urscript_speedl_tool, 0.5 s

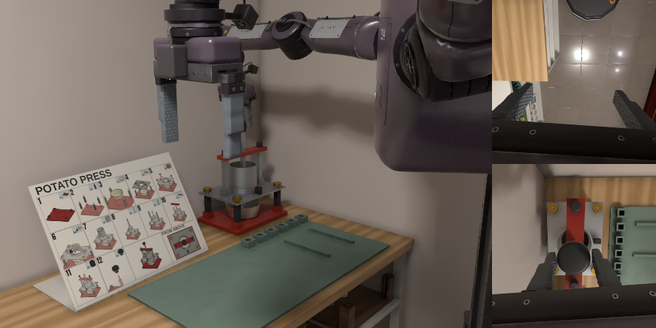R -16 292 1584, 15 97 19, 79 0 -61, 48. L -58 134 612, 0 100 0, 68 0 -73, 110. Base. Camera 615, 0 26 97, 100 1 0

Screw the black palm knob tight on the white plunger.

speedl(in_tool([0.002, -0.001, 0.001, 0.00, 0.00, 0.00]), a=5) # right
rq_move(136) # right
speedl(in_tool([0.002, 0.000, -0.001, 0.00, 0.00, 0.00]), a=5) # left
rq_move(0) # left
set_base([0.000, 0.000, 0.000])
